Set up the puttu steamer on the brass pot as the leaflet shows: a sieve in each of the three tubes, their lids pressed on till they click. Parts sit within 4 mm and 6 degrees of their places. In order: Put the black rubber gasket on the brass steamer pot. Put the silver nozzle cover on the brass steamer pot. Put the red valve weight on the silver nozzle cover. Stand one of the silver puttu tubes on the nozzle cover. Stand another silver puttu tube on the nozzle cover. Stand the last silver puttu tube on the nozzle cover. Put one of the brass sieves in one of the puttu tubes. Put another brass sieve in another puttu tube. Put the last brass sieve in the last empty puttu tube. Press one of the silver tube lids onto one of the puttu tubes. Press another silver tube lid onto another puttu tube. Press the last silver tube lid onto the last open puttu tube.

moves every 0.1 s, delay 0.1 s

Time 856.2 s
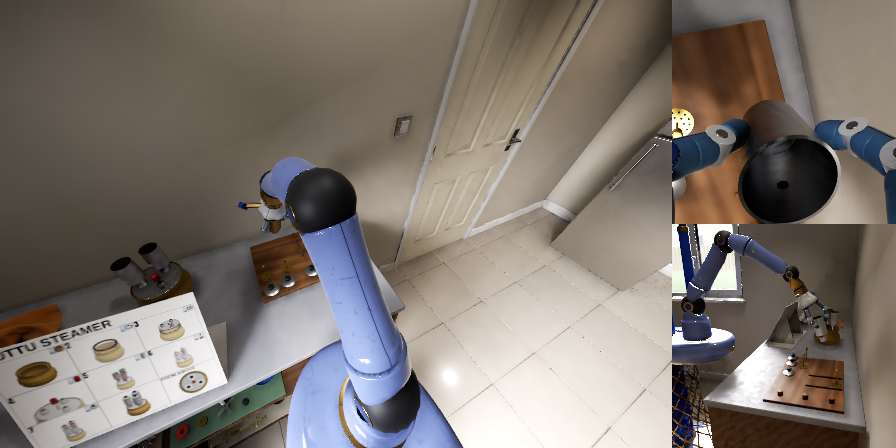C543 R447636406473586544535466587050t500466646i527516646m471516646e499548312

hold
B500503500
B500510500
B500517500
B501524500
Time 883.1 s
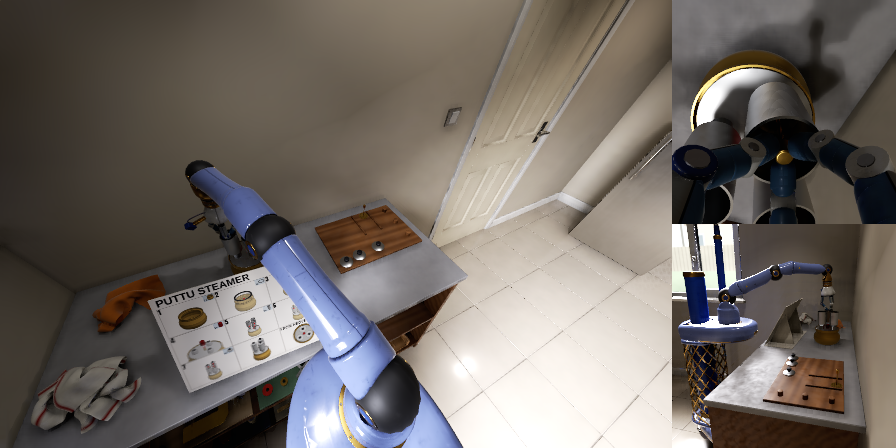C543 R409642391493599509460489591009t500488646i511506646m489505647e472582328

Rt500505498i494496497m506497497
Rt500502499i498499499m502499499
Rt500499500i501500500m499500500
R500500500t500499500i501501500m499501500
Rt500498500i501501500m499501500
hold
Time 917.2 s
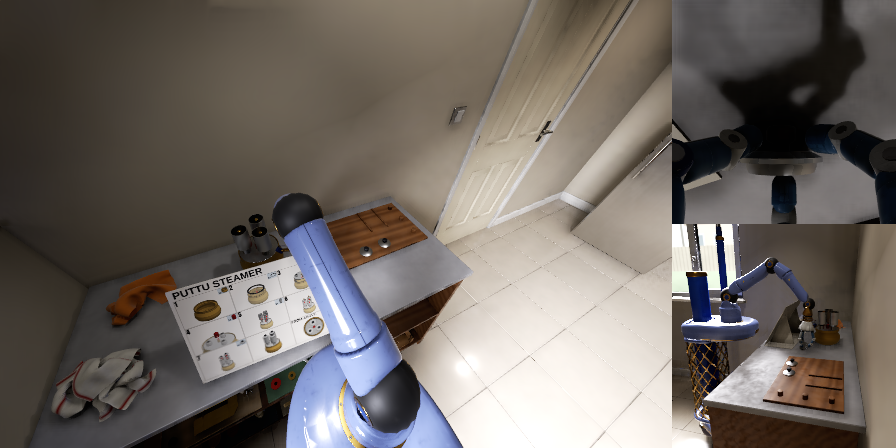C543 R477689390513599499552493585032t500476646i520512645m479512645e486572332

R501500500t500498501i503502501m498501502
hold
hold
R501499500
R503496500500500499500
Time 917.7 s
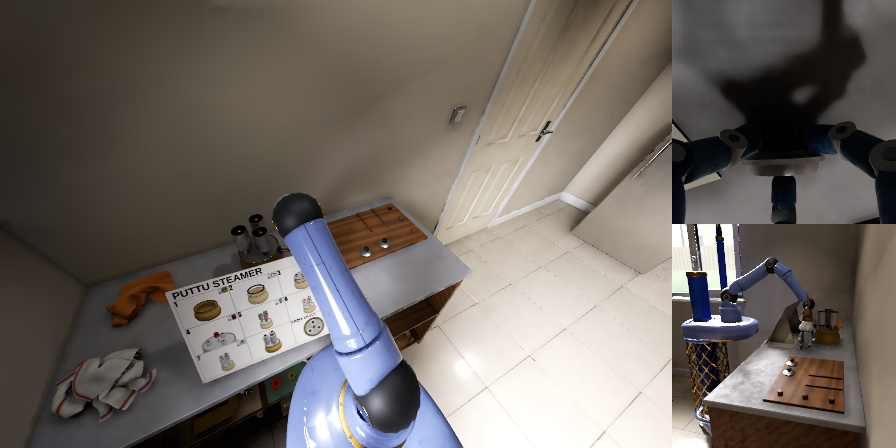C543 R477690390513599499552493585035t500475646i522513646m478513647e486572332

R506493499
R507492499500500498500
R508493500500500497500
R508494500500500496500
R509494500500500496500
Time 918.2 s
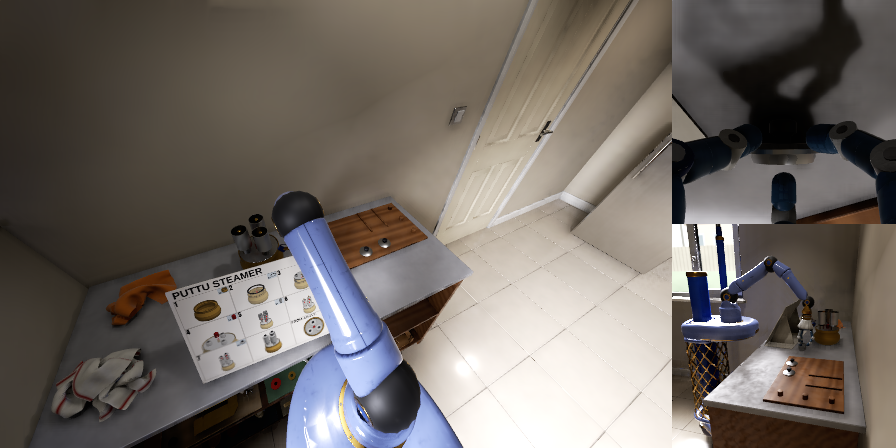C543 R481686390517599500552491585035t500474646i522513646m478513647e486570331

R510495500500500496500
R510497500500500496500
R510498500500500496500
R510498499500500496500
R510500499500500497500
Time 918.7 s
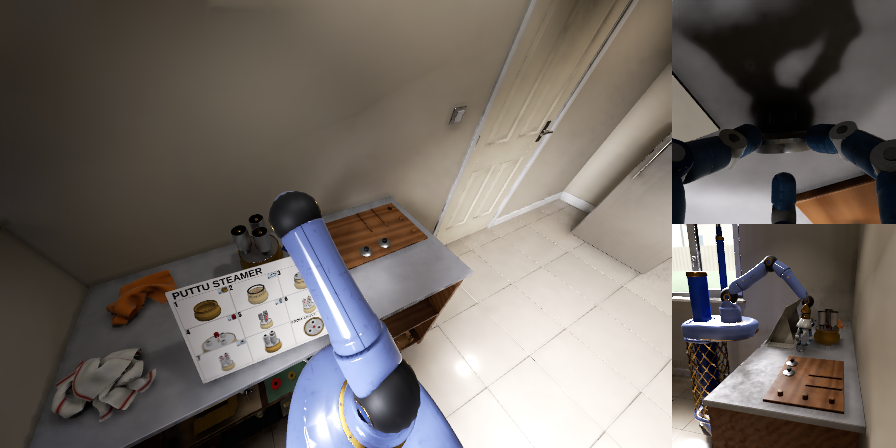C543 R486684390524597500551488585035t500474646i522513646m478513647e485569330

R510501500500500497500
R511503500
R510503499
R507502500
R502500500
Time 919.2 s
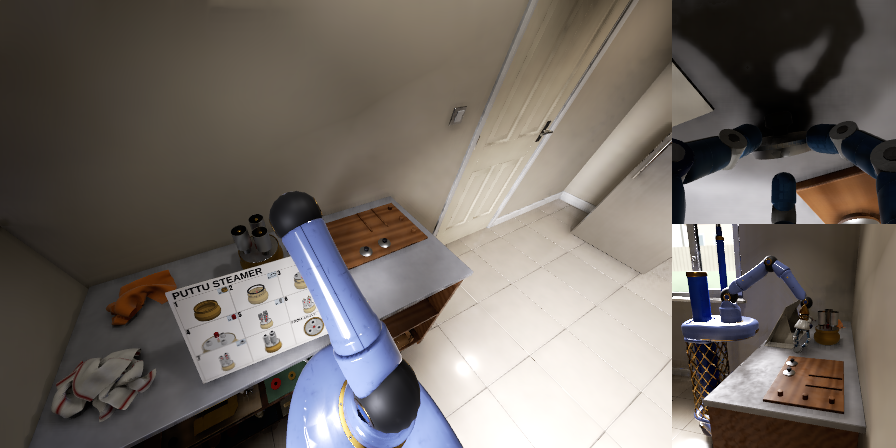C543 R492685390527596500551486585036t500474646i522513646m478513647e485569330

R500493500500501502500
R501487500500502505500
R503487500500503508500
R503491500500504510500
R503493500499504510500
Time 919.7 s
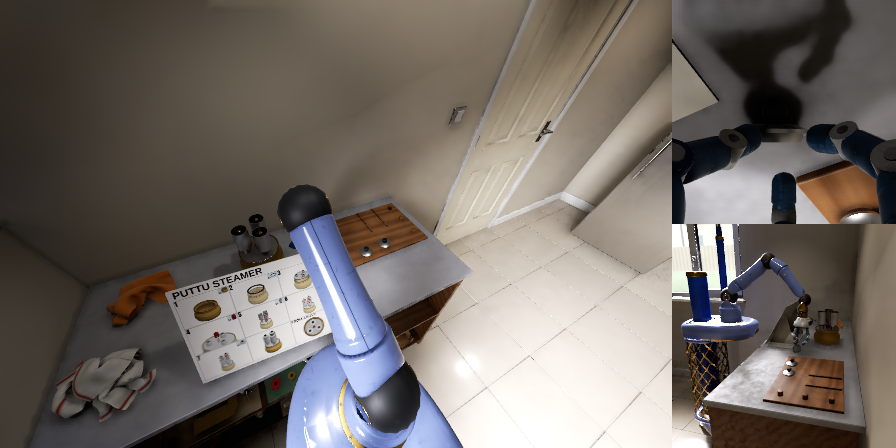C543 R492681390519598499555490583036t500474646i522513646m478513647e490565330

R503493500499504511500
R503493500500504511500
R504494500500505511500
R503494500500504511500
R503495500500503509500
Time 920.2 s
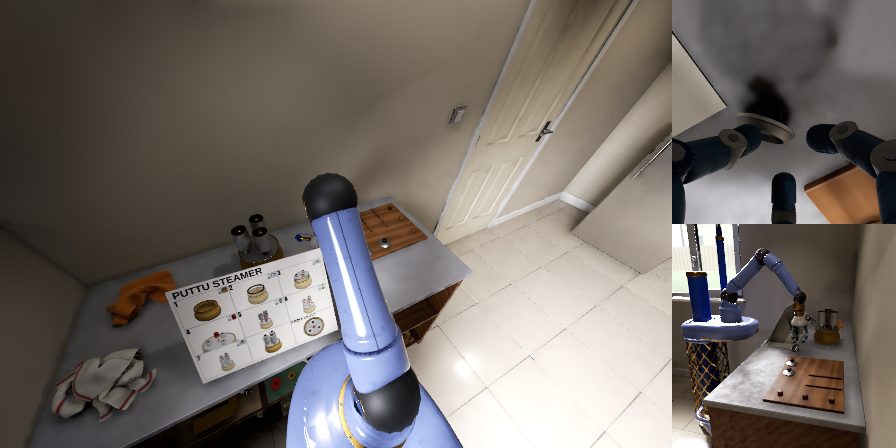C543 R493678390499600498562502578036t500474646i522513646m478513647e501560331

R502497500500502505500
hold
hold
R498501500498503497500t500497500i503501500m497502500
R496501500497506493500t500496500i504502500m496502500
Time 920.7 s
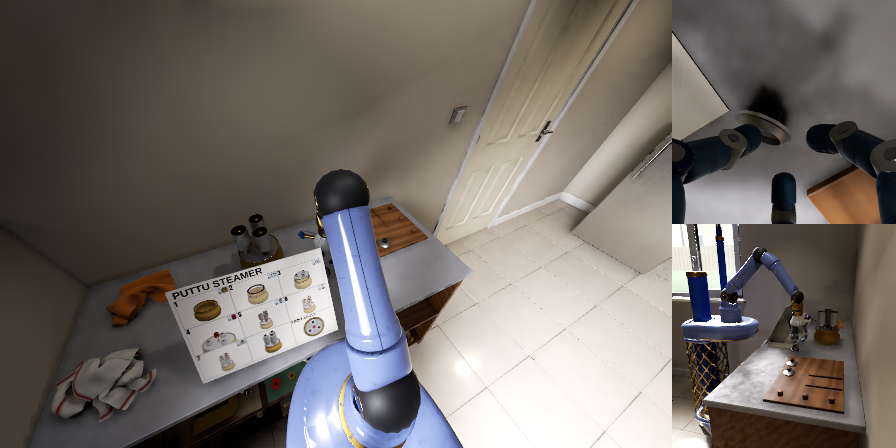C543 R494677390493600498564506577036t500474646i522513646m478513647e506559331

R495502500497508491500
R495502500497509490500m498501500
R495502500496509489500
R494502500496509489500
R494502500496509489500
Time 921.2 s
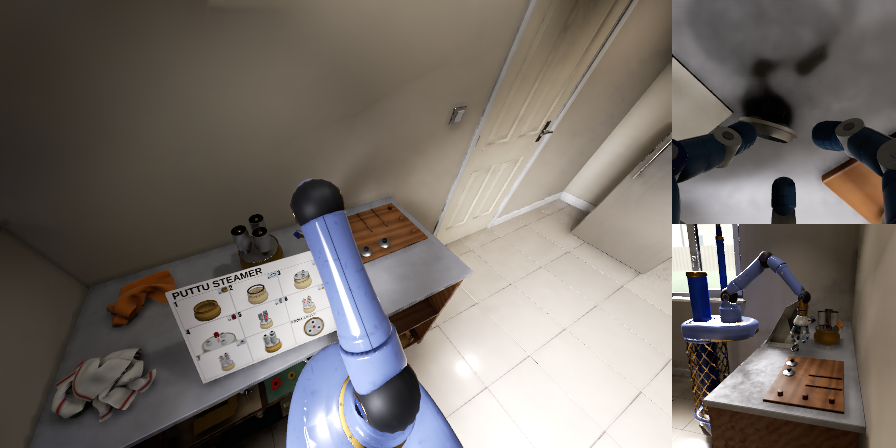C543 R491678389510599491576499566044t500470646i526515646m474515647e496564331

R495502500496509489500
R495503500496509489500
R494503499496509489500
R495503500496509489500
R495503500496509490500
